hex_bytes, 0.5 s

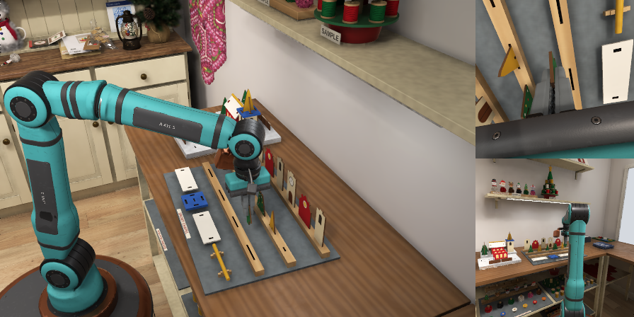R 13 785 956, 0 100 -1, -94 0 -33, 4. Base. Camera 893, -1 54 84, 100 2 0

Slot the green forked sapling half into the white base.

2408CB7F67F97F27D9FFB800800800
